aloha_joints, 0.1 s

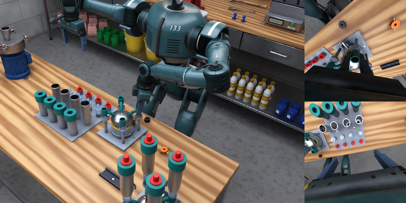R joints 107 77 -82 120 -73 110 -134, 340 -337 319, 0 0 -100, 0 -100 0, 110. L joints 96 29 -107 125 -102 69 52, 348 45 133, 12 -13 -98, 73 69 0, 26. Torso joints 384. Base. Camera 1140 658 949, -65 -45 -61, -59 81 4
[1.673, 0.508, -1.872, 2.177, -1.789, 1.197, 0.899, 0.23, 1.873, 1.350, -1.424, 2.102, -1.276, 1.912, -2.333, 1.00, 0.384, 0.000, 0.000, 0.000]

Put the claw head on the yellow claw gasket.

[1.668, 0.510, -1.874, 2.180, -1.800, 1.192, 0.903, 0.00, 1.873, 1.351, -1.424, 2.103, -1.275, 1.912, -2.333, 1.00, 0.384, 0.000, 0.000, 0.000]
